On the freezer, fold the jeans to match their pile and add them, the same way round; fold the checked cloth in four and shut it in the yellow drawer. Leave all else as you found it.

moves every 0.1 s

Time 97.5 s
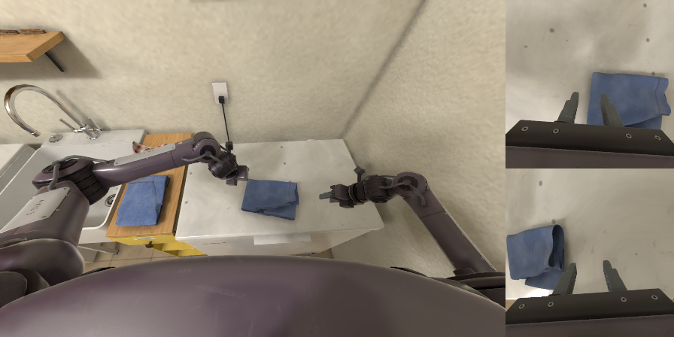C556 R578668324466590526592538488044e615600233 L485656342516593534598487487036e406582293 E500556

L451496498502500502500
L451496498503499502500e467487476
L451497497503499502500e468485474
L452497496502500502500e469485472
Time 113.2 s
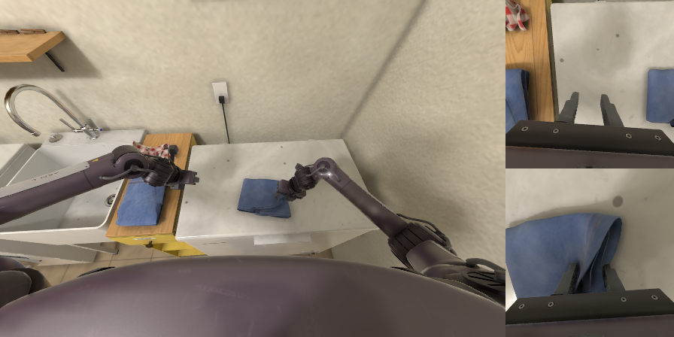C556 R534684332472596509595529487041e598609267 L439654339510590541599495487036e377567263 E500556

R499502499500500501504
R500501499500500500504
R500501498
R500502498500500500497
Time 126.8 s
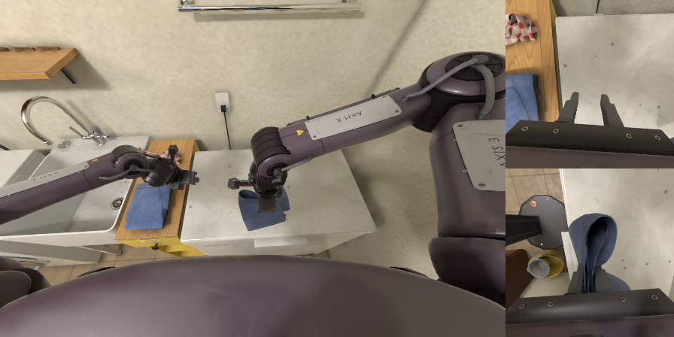C556 R511638307500600509494491599014e578540309 L439654338510590541599495487036e377567263 E500556

hold
hold
B500504500
B499511501
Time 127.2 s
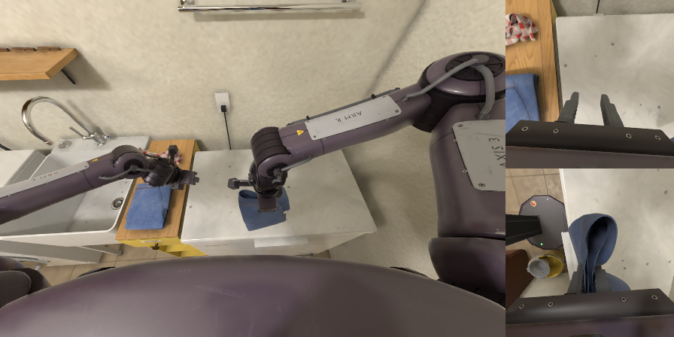C556 R510638307499600509494491599014e577540309 L439654338510591541599495487036e377567263 E500556

B498520501
B498527502
B498534502
B497540503
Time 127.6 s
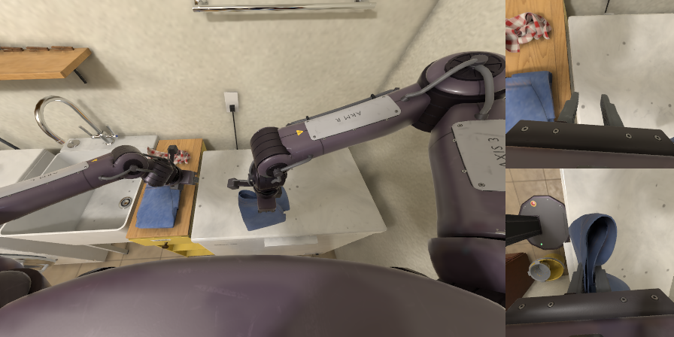C556 R510638307499600509494491599014e579540309 L439654338510591541599495487036e379567263 E500556

B497546503
B496549503
B496552503
B496555503
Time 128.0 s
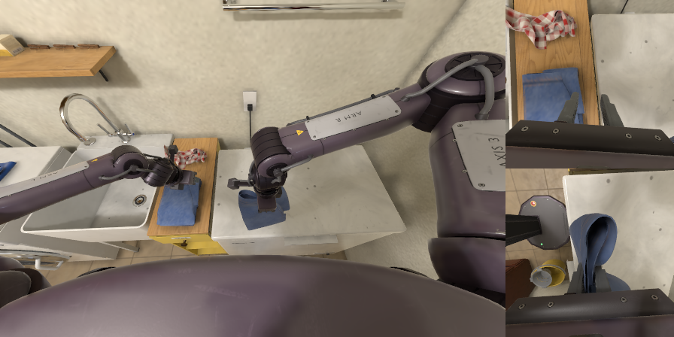C556 R510638307500600509494491599014e580540309 L439654338510591541599495487036e380567263 E500556

B496557504
B496556504
B496554504
B496552503
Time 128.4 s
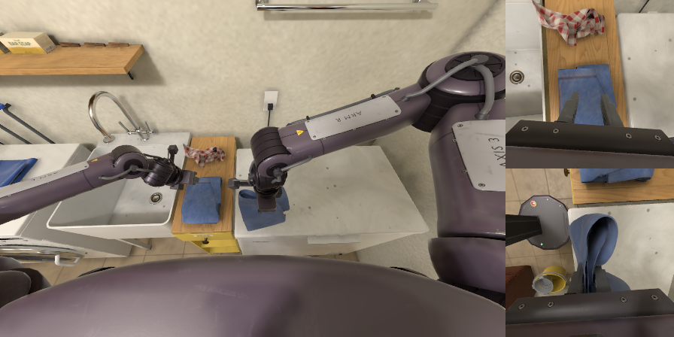C556 R511638307500600509494491599014e581540309 L440654338510590541599495487036e381567263 E500556

B496549503
B497545503
B497539502
B498533502
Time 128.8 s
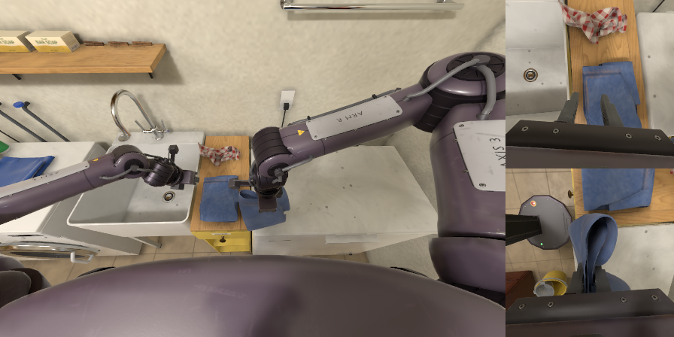C556 R511638307500600509494491599014e581540309 L440654338510590541599495487036e380567263 E500556

B498526502
B499519501
B499511500
B500505500
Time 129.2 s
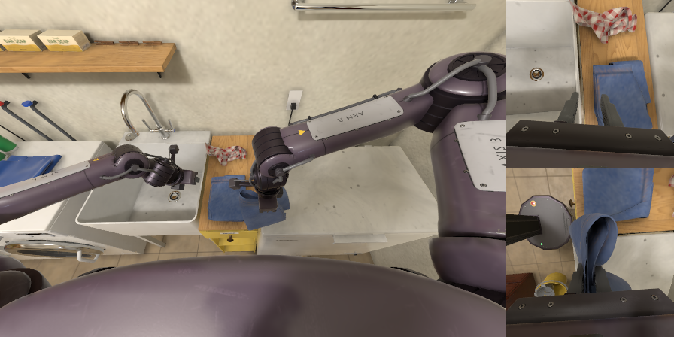C556 R512638307500600509494491599014e580540308 L441654338510590541599495487036e379567263 E500556

B501508501
B503518501
B504531501
B505540502
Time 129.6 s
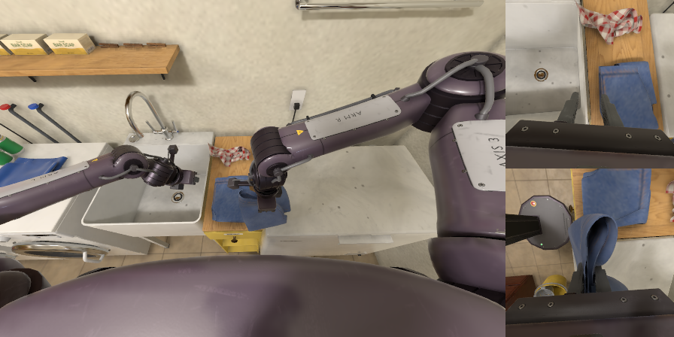C556 R509638307499600509494491599014e576540309 L438653339509591541599496487036e376567263 E500556

B506547503
R495498498 B507550503
B507549502
B507544501
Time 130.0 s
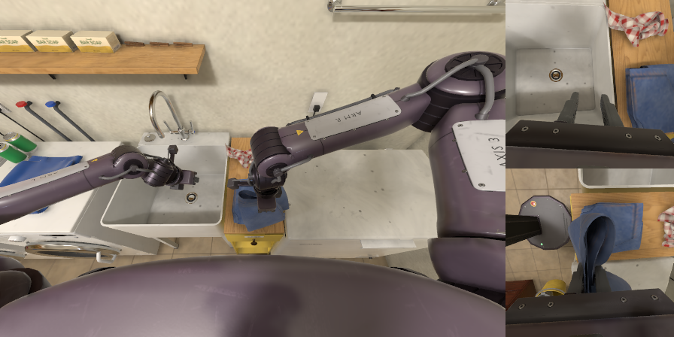C556 R511638306500600509494491599014e582540308 L440654338511590541599494487036e382567262 E500556

B505536501
B504527501
B502516501
hold
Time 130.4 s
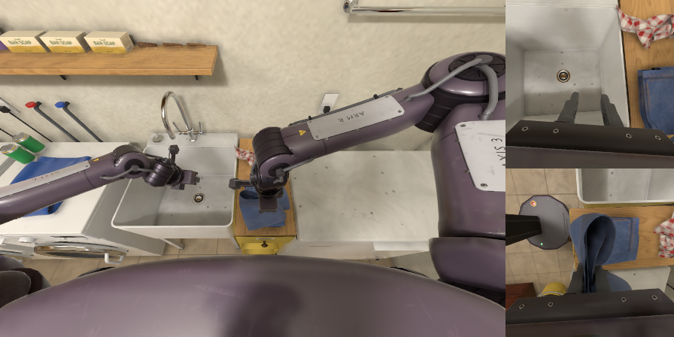C556 R512638306500600509494491599014e581540308 L441654338511590541599494487036e379567263 E500556

hold
hold
hold
hold
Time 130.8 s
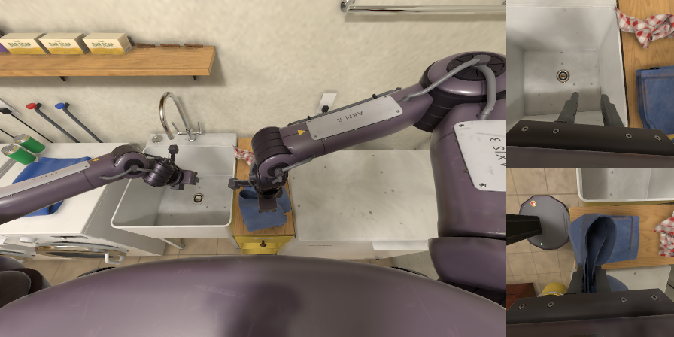C556 R510638307499600509494491599014e577540309 L439653338510590541599495487036e376567263 E500556

hold
hold
hold
hold
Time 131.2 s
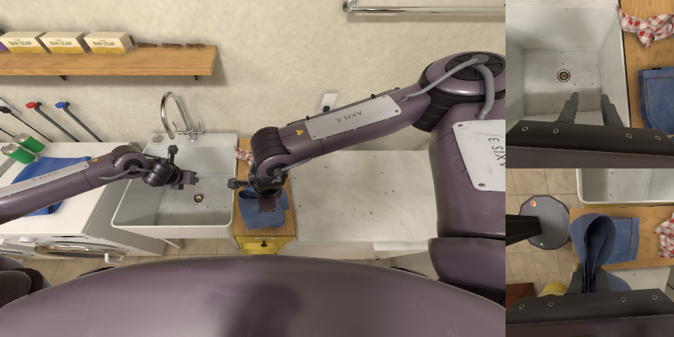C556 R511638306500600509494491599014e578540308 L440654338510591541599495487036e378567263 E500556

hold
L501499499
hold
hold
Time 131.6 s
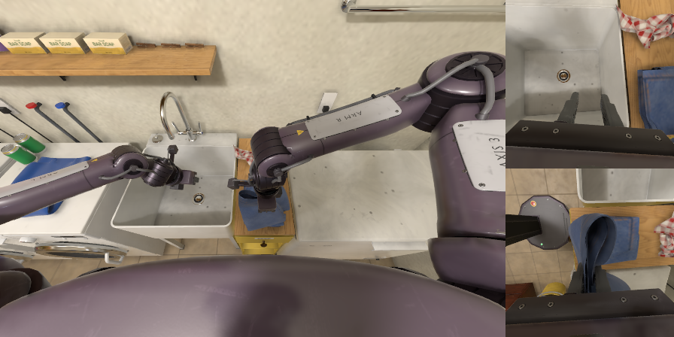C556 R510638307500600509494491599014e577540309 L439654338510590541599495487036e377567263 E500556

hold
hold
hold
hold
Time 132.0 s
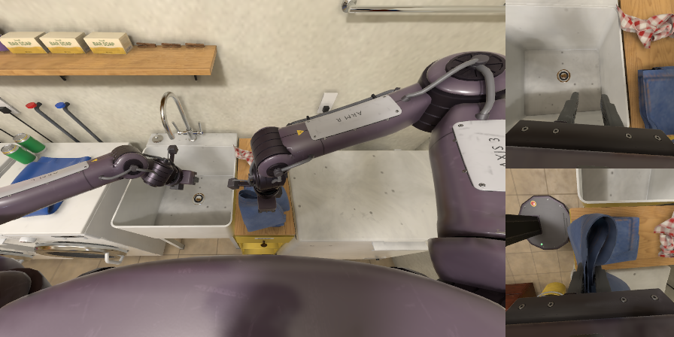C556 R511638306500600509494491599014e578540309 L439654338510590541599495487036e377567263 E500556

hold
hold
hold
hold
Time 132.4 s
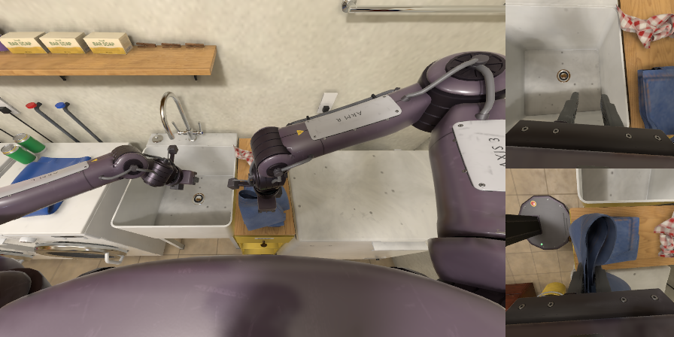C556 R511638307500600509494491599014e578540309 L439654338510590541599495487036e377567263 E500556

hold
hold
hold
hold
